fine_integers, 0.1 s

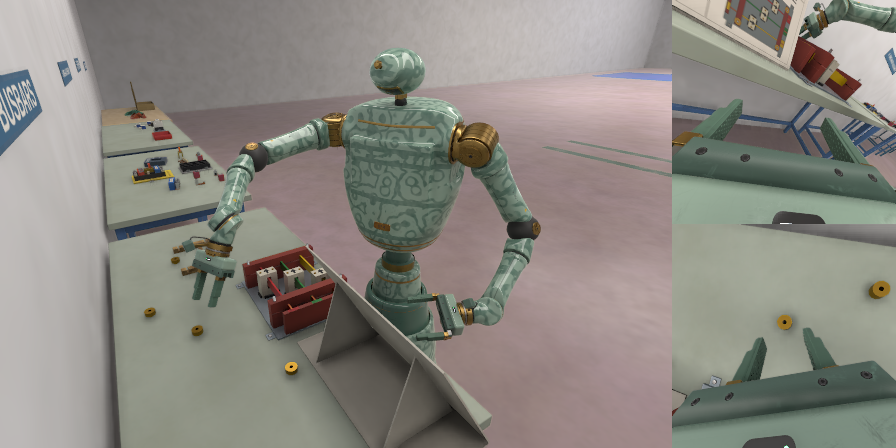R 680 -250 938, 52 1 -86, 1 -100 0, 52. L 327 206 826, 58 -81 -7, -75 -57 33, 110. Base. Camera 1147 492 1532, -75 -51 -43, -55 83 -2
68009,-24974,93833,-30194,-200,-8421,5220,32719,20576,82553,17575,-5592,13763,11000,0,0,0

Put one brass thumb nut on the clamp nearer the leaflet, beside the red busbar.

70922,-24868,91856,-29840,-1105,-8894,5220,32706,20599,82550,17562,-5587,13767,11000,5,7,1
